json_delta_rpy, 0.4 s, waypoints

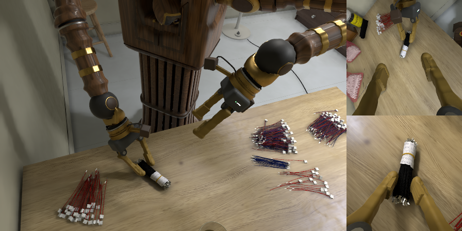R 514 151 25, 15 61 -78, 97 -22 1, 24. L 432 265 205, 41 -47 -78, -90 -36 -26, 60. Camera 785 333 639, -60 -24 -77, -43 90 5

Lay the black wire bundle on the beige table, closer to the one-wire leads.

{"right": {"position": {"x": -0.3, "y": -0.3, "z": -1.0}, "rotation": {"roll": 0.0, "pitch": 0.1, "yaw": 0.1}, "grip": 0.60}, "left": {"position": {"x": 0.2, "y": 0.0, "z": -0.2}}}
